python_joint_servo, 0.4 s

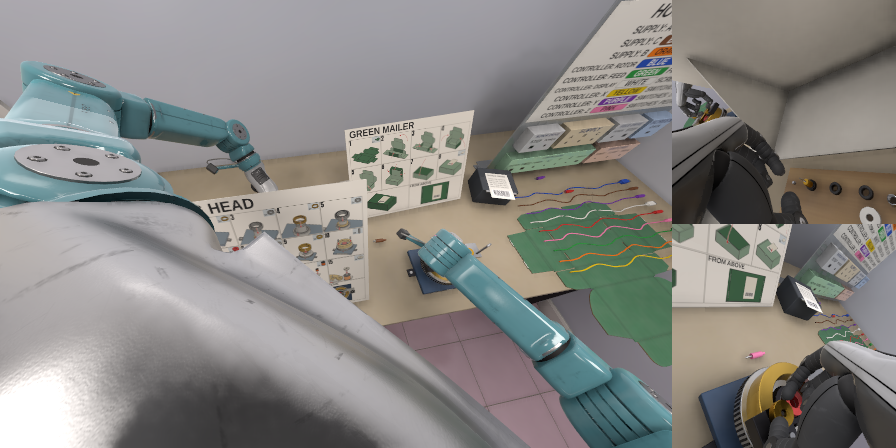R joints 48 10 -81 89 10 -89 92, 448 -12 102, 0 1 -100, 97 -25 0, 10, tips 15 29 107, 19 64 108, 7 45 63. L joints 53 82 -91 81 135 -60 -120, 282 461 106, 0 0 -100, 4 100 0, 11, tips 17 -28 107, 18 -66 107, 6 -44 74. Torso joints 432. Base. Head 39 58. Camera 86 44 674, 41 33 -85, 63 -78 0
right.servo_j([0.844, 0.181, -1.420, 1.557, 0.170, -1.548, 1.598])
right.gripper.move(0.010)
right.move_thumb(0.015, 0.029, 0.107)
right.move_index(0.019, 0.064, 0.108)
right.move_middle(0.007, 0.045, 0.063)
left.servo_j([0.919, 1.423, -1.594, 1.419, 2.353, -1.040, -2.090])
left.gripper.move(0.011)
left.move_thumb(0.017, -0.028, 0.107)
left.move_index(0.018, -0.066, 0.107)
left.move_middle(0.006, -0.044, 0.074)
torso.move(0.432)
base.move(0.000, 0.000, 0.000)
head.move(0.681, 1.017)

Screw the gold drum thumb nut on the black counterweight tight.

right.servo_j([0.797, -0.005, -1.313, 1.340, 0.116, -1.816, 1.905])
right.gripper.move(0.012)
right.move_thumb(0.015, 0.028, 0.107)
right.move_index(0.019, 0.065, 0.108)
left.servo_j([0.920, 1.428, -1.595, 1.429, 2.351, -1.036, -2.086])
left.gripper.move(0.012)
left.move_index(0.018, -0.066, 0.108)
base.move(0.000, 0.000, -0.001)
